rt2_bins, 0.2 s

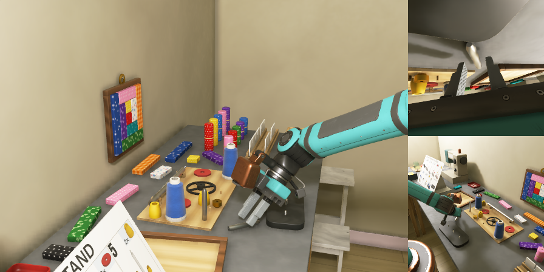R 505 -13 29, 34 55 -76, -85 53 0, 34. Base. Camera 30 867 572, 54 -78 -31, -82 -57 0

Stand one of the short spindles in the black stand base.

0 128 128 124 128 128 128 176 128 128 128
